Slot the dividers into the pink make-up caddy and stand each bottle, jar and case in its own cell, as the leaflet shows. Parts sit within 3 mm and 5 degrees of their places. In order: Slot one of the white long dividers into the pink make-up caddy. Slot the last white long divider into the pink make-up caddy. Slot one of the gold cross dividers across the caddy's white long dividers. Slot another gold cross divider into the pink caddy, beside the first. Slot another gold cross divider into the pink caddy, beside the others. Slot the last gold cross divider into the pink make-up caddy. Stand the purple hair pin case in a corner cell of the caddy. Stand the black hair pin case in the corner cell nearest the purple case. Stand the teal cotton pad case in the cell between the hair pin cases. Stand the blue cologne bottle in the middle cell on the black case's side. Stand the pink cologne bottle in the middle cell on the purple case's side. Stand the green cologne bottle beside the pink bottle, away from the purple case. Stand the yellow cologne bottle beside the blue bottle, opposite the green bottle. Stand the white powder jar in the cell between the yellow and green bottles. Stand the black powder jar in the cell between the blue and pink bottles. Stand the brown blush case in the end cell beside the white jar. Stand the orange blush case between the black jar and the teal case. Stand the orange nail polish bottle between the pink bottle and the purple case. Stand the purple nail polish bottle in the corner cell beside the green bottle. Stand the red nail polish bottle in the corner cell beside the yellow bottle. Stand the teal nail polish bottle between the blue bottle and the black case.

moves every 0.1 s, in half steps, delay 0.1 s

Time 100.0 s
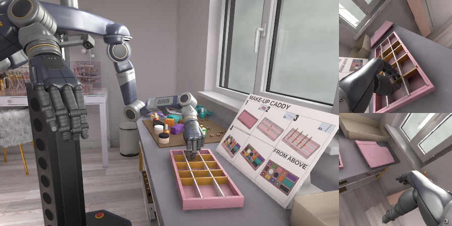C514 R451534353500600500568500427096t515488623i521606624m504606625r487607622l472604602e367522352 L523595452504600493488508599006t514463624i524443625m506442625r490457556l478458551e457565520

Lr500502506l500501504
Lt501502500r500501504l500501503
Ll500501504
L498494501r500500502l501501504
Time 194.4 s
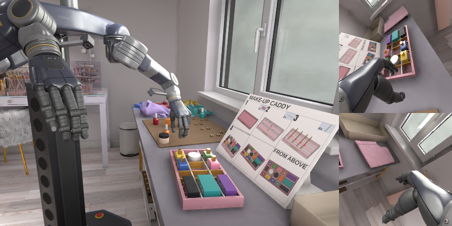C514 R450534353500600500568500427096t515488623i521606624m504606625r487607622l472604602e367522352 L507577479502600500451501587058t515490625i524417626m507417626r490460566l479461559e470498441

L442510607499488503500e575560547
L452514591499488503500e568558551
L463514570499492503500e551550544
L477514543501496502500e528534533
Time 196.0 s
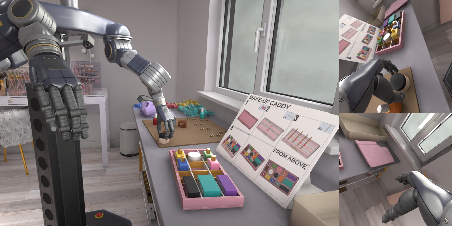C514 R450534353500600500568500427096t515488623i521606624m504606625r487607622l472604602e367522352 L495590502500600500443500582058t515490625i524417626m507417626r490460566l479461559e486517455

L498500501
Lt500496500i500504500m500504500
Lt500495500i500505500m500505500
Li500505500m500505500
Lt500496500i500505500m500505500
Lt500496500
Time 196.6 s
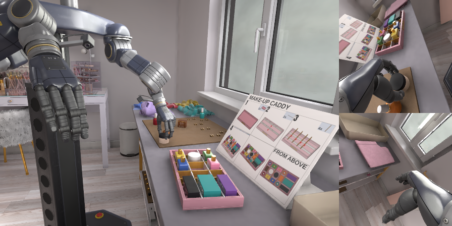C514 R450534353500600500568500427096t515488623i521606624m504606625r487607622l472604602e367522352 L495590502500600500443500582049t515485625i524422626m506422626r490460566l479461559e486517455

Lm500502499
Lt501488498i499505499m500505498r500500498l500499498
Lt501480496i499509498m500509497r500500497l501500497
L499498503r500500497l501499497
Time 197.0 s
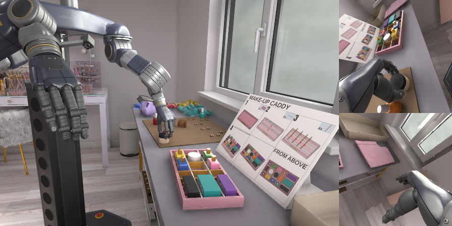C514 R450534353500600500568500427096t515488623i521606624m504606625r487607622l472604602e367522352 L495590502500600500443500582044t515483624i524425625m506424625r490460565l478461558e486517455

L499488503t501484497i499510499m499510498r500500497l501499497e505492502
L500476500t501486498i499508499m499508499r500500497e504486498
L503460496t500488498i499507499m500507499r500500497l500500498e498478492
L505444488t500490499i499506499m500506499r500500497l500500498e490466480
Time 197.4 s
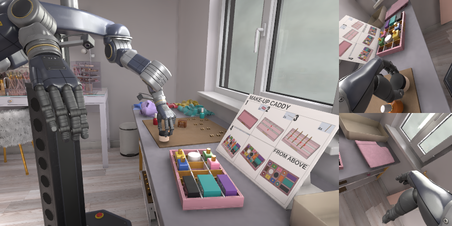C514 R451534353500600500568500427096t515488623i521606624m504606625r487607622l472604602e367522352 L496586502500600500443500582043t515483624i524425625m506425625r490460561l479460555e487516455

L514442466t500493499i499504499m500505499l500500498e473446464
L525450443t500494499m500504499r500499498l500499498e452428448
L536464419t500495499i500502499m500503499l500499499
L544476400i500502500r500498500l500499501
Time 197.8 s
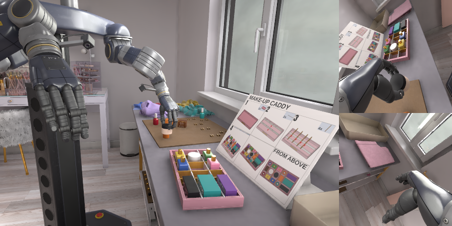C514 R451534353500600500568500427096t515488623i521606624m504606625r487607622l472604602e367522352 L500575492500600500443500582044t515484624i523425625m506425625r490459558l479460552e481504447

L548482391500498500500t500491499i500503500e405426458
L549486388t500488499i500505500m500505499r499499500l500499500e414432472
L551486387t500488499m500506499r499499498l500500499e427446483
L551484387499498498500l500500498e439458490
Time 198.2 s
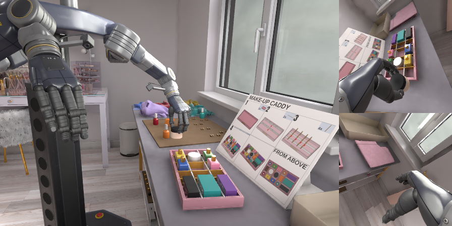C514 R450534352500600500568500427096t515488623i521606624m504606625r487607622l472604602e367522352 L511571466499600501442499582043t515483624i524425626m506425625r490458558l478458553e460488437

L551484387t500491499m500505499e455470496
L549488388t500493499i499503499m500504499e470480497
L545496399t500495499m500503499r500501501l501500501e486494498
L539506413t500496500i499502500r500501502l501501502e500504500
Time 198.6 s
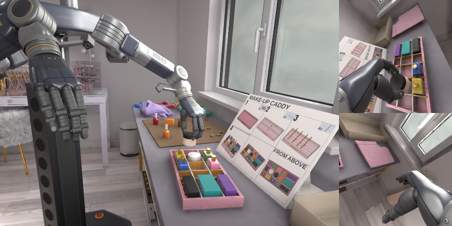C514 R450534352500600500568500427096t515488623i521606624m504606625r487607622l472604602e367522352 L522568441500600500442499581044t515484625i524425625m506425626r490457556l478459551e450481436

L528520439r500501503l501501503
L518530464499498498500t501491499i500504500m500504499
L506530486r500500499l500499500
L500522500t500492499i500503499l500499499
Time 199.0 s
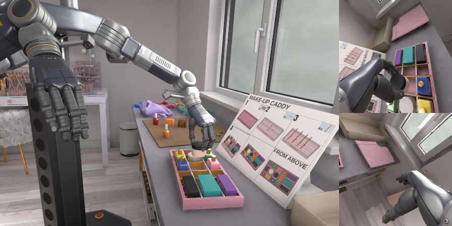C514 R451534352500600500568500427096t515488623i521606624m504606625r487607622l472604602e367522351 L528574428500600501441500581044t515484625i524425626m506425625r490458560l479460554e451484436

L499510503t500494499m500503499r500500499l500500499
Lt500495499i499502499r500500501l501501500
L499500503m500503500l501501501
Lt500491499i499504500m500504500
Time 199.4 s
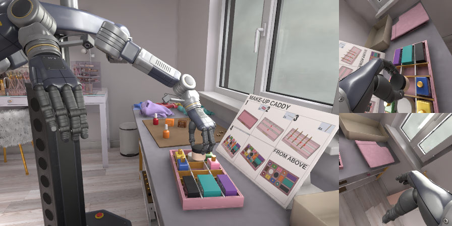C514 R450534353500600500568500427096t515488623i521606624m504606625r487607622l472604602e367522351 L528576428500600500441500581044t515484624i524425625m506425625r490458559l479460553e451486436

L499500503t500487499i500506500m500506499r500499499l500499499
L499510503t500487498r500499498
L496522502t500490498i500505499r500499498l500499498
L496536502t501492499i499504499m500504499r500500498e509522500
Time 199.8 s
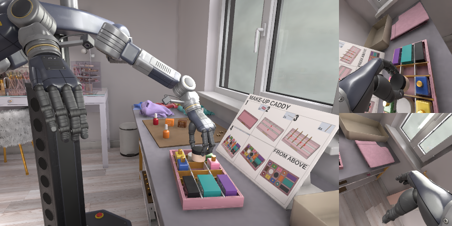C514 R450534353500600500568500427096t515488623i521606624m504606625r487607622l472604602e367522351 L528578428500600500441500581043t515483624i524425626m506425626r490457558l478459553e451487435

L499548503t501494499i499503499m500503499r500500499e516532501
L499546503t500495500i499502500r500501501l501501501e514530502
L499536503500500500500r500501502l501501502e513526503
L498522501t500493499i500503499e505520502
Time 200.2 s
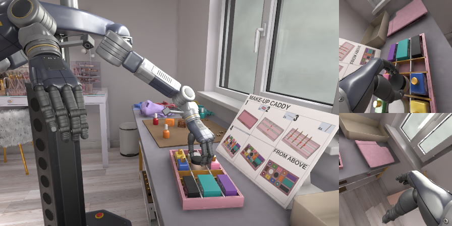C514 R451534353500600500568500427096t515488623i521606624m504606625r487607622l472604602e367522352 L528588428500600500441500581044t515484624i524425626m506425626r490458558l479459552e454493436

L499510503t500492499m500504499
L499502503500500500500t500493499r500499500
Lt500491499i499504500r500499499l500499499
Lt501490499i499505500m500505499r500499498
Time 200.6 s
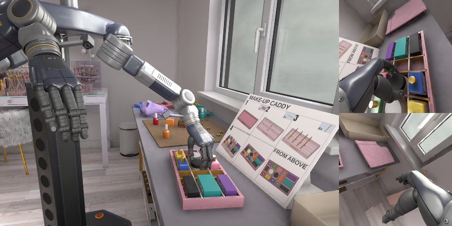C514 R450534353500600500568500427096t515488623i521606624m504606625r487607622l472604602e367522352 L528590428500600501441499581044t515484624i524425625m506425625r490458559l479459553e454496436

Ll500499498
L499500503t500492499i500503499m500504499l500500499
Lt500497500i500501500m500501500r500500501l500500501
Lt500501500i500499500m500499500
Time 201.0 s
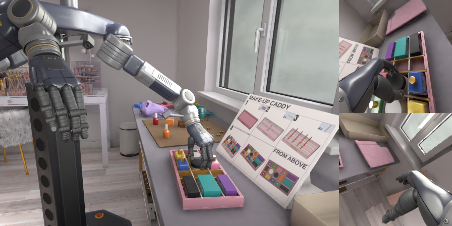C514 R450534352500600500568500427096t515488623i521606624m504606625r487607622l472604602e367522352 L528590428500600500441500581044t515484624i524425625m506425625r490457557l478459552e454496436

Lt500502500i500498500m500498500
Lt500503500i500496500m500497500
Lt500504500i500495500m500496500
Lt500505500i500491500m500493500r500502503l501502503
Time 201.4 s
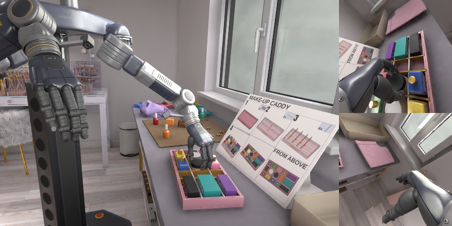C514 R450534353500600500568500427096t515488623i521606624m504606625r487607622l472604602e367522352 L528590428500600500441500581051t515487625i524422625m506421626r490457558l478459553e454496436

Li500491500r500502504l500501503
Li500493500r500500502l500500503
Li500499500r500500502l500500503
L499496503i500502500r500500502l500500502
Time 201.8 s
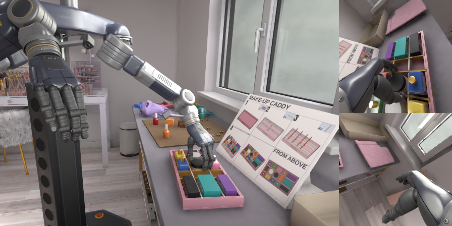C514 R450534352500600500568500427096t515488623i521606624m504606625r487607622l472604602e367522352 L528590428500600501441499581061t515491625i524413625m506416626r490459562l478460556e454496436

L499486503
L499474503r500500502l500500501
L498460510i500501500r500500502
L496450524500498500500
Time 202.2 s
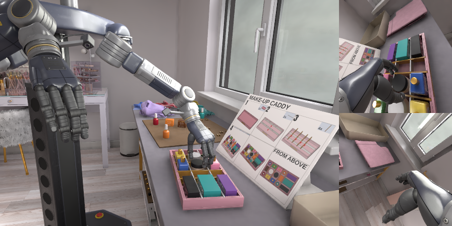C514 R450534352500600500568500427096t515488623i521606624m504606625r487607622l472604602e367522352 L528586428500600501441500581061t515491624i524415625m506416626r490459564l478460558e453494436

L498452550500492500500r500501501l501501501e501466502
L497462578500490500500e516472505
L495480606498486501500e528490506
L494494622498484501500e539508507
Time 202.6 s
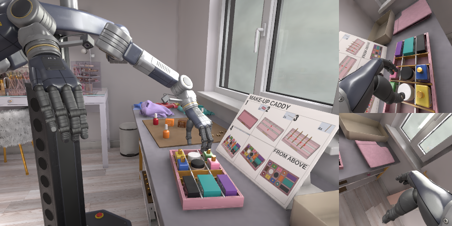C514 R450534352500600500568500427096t515488623i521606624m504606625r487607622l472604602e368522351 L527577441500600500436500577061t515491624i524416625m506416626r490460566l479461560e453487436

L494502631501482502500e550520511
L495502632501482502500e563528518
L495502632500482500500e574528523
L495502632500482500500e579534532
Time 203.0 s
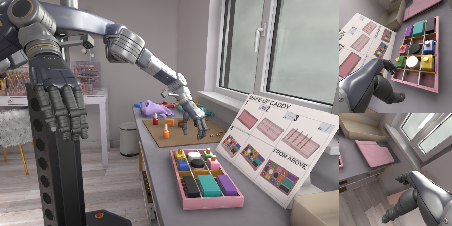C514 R450534353500600500568500427096t515488623i521606624m504606625r487607622l472604602e367522352 L526577470500600500426500568061t515491624i524416625m506416626r490460566l479461560e464491438

L493504633500482500500e586534542
L493504633500482500500e592538559
L494502631500482500500e590540571
L492502631500482500500e586540582
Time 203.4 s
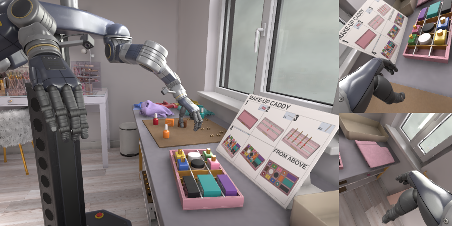C514 R450534353500600500568500427096t515488623i521606624m504606625r487607622l472604602e367522352 L525577499500600500417500556061t515491624i524416625m506416626r490460566l479461560e484499448

L492502631500482500500e582534591
L495502632501482502500e573532600
L495502632501482502500e563528607
L494502631500482500500e552524613
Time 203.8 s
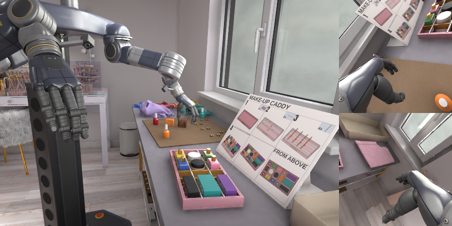C514 R451534353500600500568500427096t515488623i521606624m504606625r487607622l472604602e367522352 L524578529500600500410500544061t515491624i524416625m506416626r490460566l479461560e502507469

L493504629499482498500e540522616
L494504626500484500500e528518614
L494508608500486500500e516514595
L493512584502488499500e507510572
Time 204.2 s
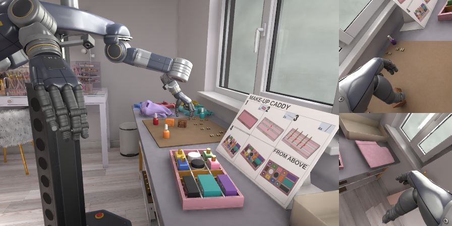C514 R451534353500600500568500427096t515488623i521606624m504606625r487607622l472604602e367522352 L523579557499600499406500533061t515491624i524416625m506416626r490460566l479461560e512512495

L495512552502492499500
L497510526502496499500
L500504509502498499500
L499500503
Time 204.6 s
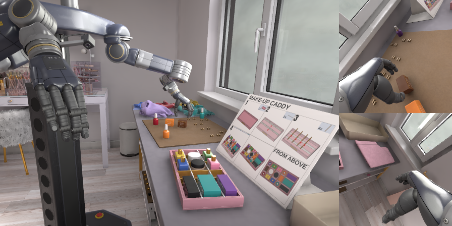C514 R451534353500600500568500427096t515488623i521606624m504606625r487607622l472604602e367522352 L522582567500600500404500528061t515491624i524416625m506416626r490460566l479461560e513514507

hold
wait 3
L499500498
hold
L497498499
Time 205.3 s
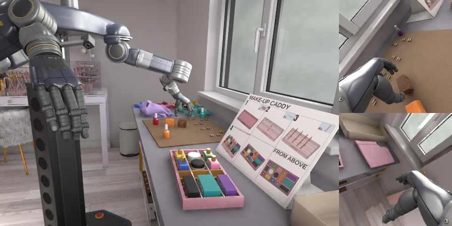C514 R451534353500600500568500427096t515488623i521606624m504606625r487607622l472604602e367522352 L522582567500600500404500528061t515491624i524416625m506416626r490460566l479461560e512514507

hold
hold
L498508501
L499518503
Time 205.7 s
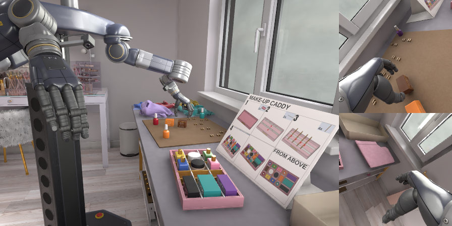C514 R451534353500600500568500427096t515488623i521606624m504606625r487607622l472604602e367522352 L522582567500600500404500528061t515491624i524416625m506416626r490460566l479461560e512514507

L499528503
L498534501
L498528501
L498518501500498500500e499502503
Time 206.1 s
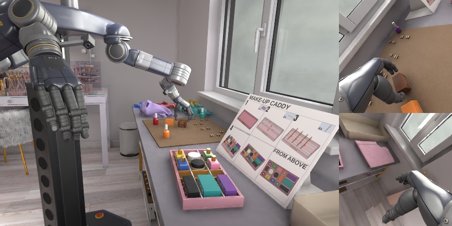C514 R451534353500600500568500427096t515488623i521606624m504606625r487607622l472604602e367522352 L522589567500600500404500528061t515491624i524416625m506416626r490460566l479461560e511518508

L498508501
hold
hold
Lt500496500i500504500m500504500
Lt500495500i500505500m500505500
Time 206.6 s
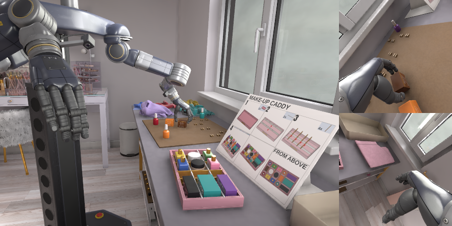C514 R451534353500600500568500427096t515488623i521606624m504606625r487607622l472604602e367522352 L522590567500600500404500527060t515491624i524416625m506416626r490460566l479461560e511518508

Li500505500m500505500
Lt500496500i500505500m500505500
Lt500496500i500504500m500504500
Lt500496500
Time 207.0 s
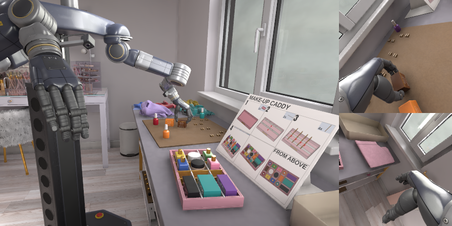C514 R451534353500600500568500427096t515488623i521606624m504606625r487607622l472604602e367522352 L522590567500600500404500527049t515486625i524422625m506422626r490460566l479461560e511518508

Lt501490499i499504500m500505499r500500499l500500499
Lt502479496i499509499m500510497r500500497l500500497
Lt502474494i499512498m500512496
Lt501479496i499511498m500510497r500500497l501500497e487530488
Lt501482496m499511497r500500497e474562479
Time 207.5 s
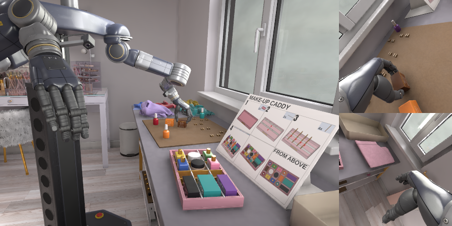C514 R451534353500600500568500427096t515488623i521606624m504606625r487607622l472604602e367522352 L522590567500600500404500527045t515483624i524423626m507423625r490460563l479461557e511518508

Lt500485498i499509499m499509498r500500497l501499498e466570481
Lt500487498i499507499m500508498r500500497l500499498e462568486
Lt500489499i500506499m500506499r500500497l500500498e459564489
Lt500490499r500499497l500500498e457562495
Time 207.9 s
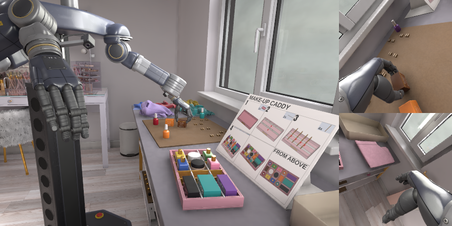C514 R451534353500600500568500427096t515488623i521606624m504606625r487607622l472604602e367522352 L522590567499600500404499527045t515484624i523424625m506424625r491460559l479460554e502535504

L498500501t500490499i500505499m500505499l500499498e454558498
Lt501490499r499499499e452556502
Lr499499499e449552505
Lr499498499l500499499e446548509
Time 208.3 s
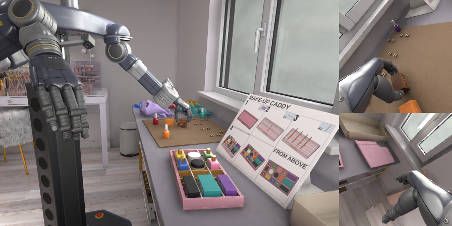C514 R451534353500600500568500427096t515488623i521606624m504606625r487607622l472604602e367522352 L522590567499600500404499527046t515485625i524424625m506424625r490459557l479459552e491548504

Le448544513
Le447540515
Le448536517
Le451530518
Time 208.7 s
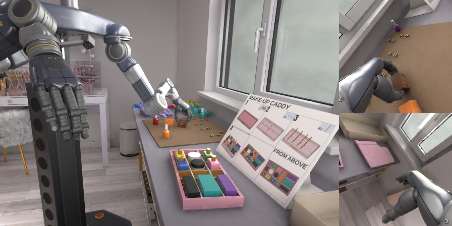C514 R451534353500600500568500427096t515488623i521606624m504606625r487607622l472604602e367522352 L522590567499600500404499527046t515485625i524424625m506424625r490458556l478458551e482555507

Le452526520
Le454522521
L498494501e466516517
L498484501e484508513
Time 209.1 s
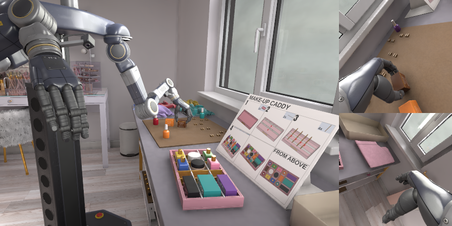C514 R451534353500600500568500427096t515488623i521606624m504606625r487607622l472604602e367522352 L522590567499600500404499527046t515485625i524424625m506424625r490458556l478458551e472561511

L499474489
L500466473499498498500
L501464448500494500500
L501468421500492500500
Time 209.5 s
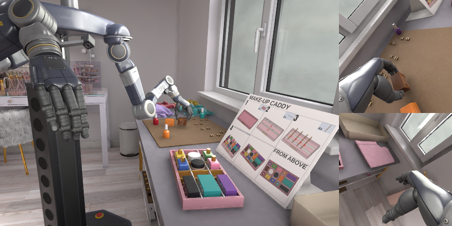C514 R451534353500600500568500427096t515488623i521606624m504606625r487607622l472604602e367522352 L523585564500600500404500526046t515485625i524424625m506424625r490458556l478458551e469562512

L501476399500490500500
L501484386500488500500
L502488378499488498500
L502488378499488498500
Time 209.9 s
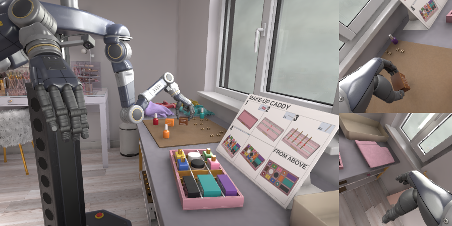C514 R451534353500600500568500427096t515488623i521606624m504606625r487607622l472604602e367522352 L523579542499600501402499519046t515485625i524424625m506424625r490458556l478458551e452567504

L502490378498486501500
L503490377498486501500
L503490377497488499500
L502490376497488499500
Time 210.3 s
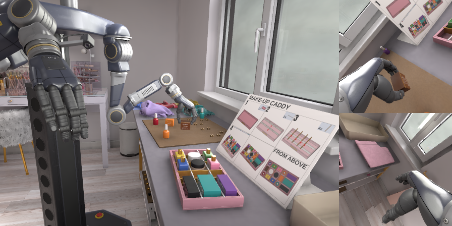C514 R450534353500600500568500427096t515488623i521606624m504606625r487607622l472604602e367522352 L523577514499600501400499509046t515485625i524424625m506424625r490458556l478458551e435568509

L502490376497488499500
L503490377497486499500
L502492380498486501500
L502492380500488500500
